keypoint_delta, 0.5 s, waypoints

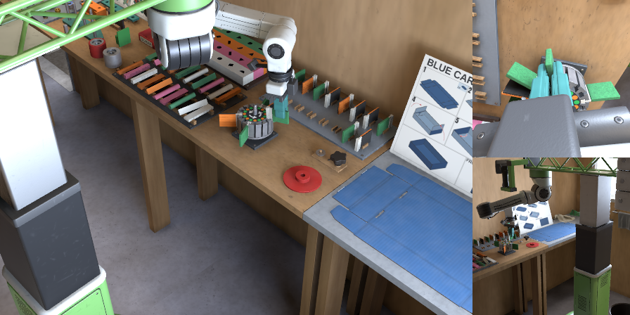R 116 1055 1413, 6 100 2, -41 5 -91, 7. Base. Camera 1161, -1 65 76, 100 1 0

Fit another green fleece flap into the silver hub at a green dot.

R508519503485502490491500503 B500500500
